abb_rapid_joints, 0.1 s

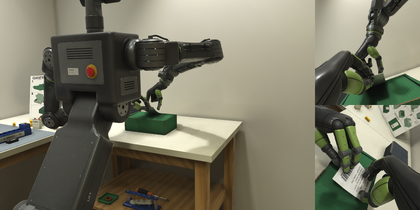R joints 92 25 -106 88 -62 48 141, 450 2 910, -9 -5 -99, -2 100 -5, 30, tips 15 24 124, 24 70 125, 6 69 125, -10 41 66, -21 39 59. L joints 11 29 -72 127 -68 -66 93, 385 9 924, 78 -31 -55, -60 -9 -80, 0, tips 15 -41 124, 23 -51 125, 6 -53 125, -10 -42 56, -22 -42 51. Torso joints 426. Base. Camera -774 -677 1184, 87 47 -18, 47 -88 -3
T_ROB_R: MoveAbsJ [91.8,24.7,-106.5,88.2,-61.7,48.2,140.7], vmax, fine, tool0;
T_ROB_R: g_MoveTo 30.0;
T_ROB_R: Set_thumb [15.1,24.4,124.1];
T_ROB_R: Set_index [23.8,69.6,125.5];
T_ROB_R: Set_middle [6.0,69.3,125.3];
T_ROB_R: Set_ring [-9.7,40.6,65.8];
T_ROB_R: Set_little [-21.4,39.1,59.3];
T_ROB_L: MoveAbsJ [11.3,29.0,-71.9,126.8,-67.6,-66.0,93.0], vmax, fine, tool0;
T_ROB_L: g_MoveTo 0.0;
T_ROB_L: Set_thumb [14.8,-41.3,123.8];
T_ROB_L: Set_index [23.4,-51.4,125.4];
T_ROB_L: Set_middle [6.3,-53.5,125.0];
T_ROB_L: Set_ring [-10.4,-42.3,56.2];
T_ROB_L: Set_little [-22.0,-41.6,50.7];
Set_torso [425.7];
Set_base [0.0,0.0,0.0];

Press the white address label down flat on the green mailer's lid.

T_ROB_R: MoveAbsJ [91.1,24.6,-107.7,90.0,-63.4,45.8,142.2], vmax, fine, tool0;
T_ROB_R: g_MoveTo 30.5;
T_ROB_R: Set_thumb [15.5,24.1,124.8];
T_ROB_R: Set_index [24.3,70.4,126.0];
T_ROB_R: Set_middle [6.1,68.9,125.7];
T_ROB_R: Set_ring [-9.8,40.6,65.9];
T_ROB_R: Set_little [-21.1,39.2,59.0];
T_ROB_L: MoveAbsJ [9.4,29.3,-73.2,123.2,-74.3,-65.1,98.5], vmax, fine, tool0;
T_ROB_L: g_MoveTo 0.1;
T_ROB_L: Set_thumb [16.7,-50.4,120.7];
T_ROB_L: Set_index [22.1,-45.5,123.4];
T_ROB_L: Set_middle [5.5,-48.7,122.6];
T_ROB_L: Set_ring [-10.6,-42.5,56.0];
T_ROB_L: Set_little [-21.7,-41.6,50.5];
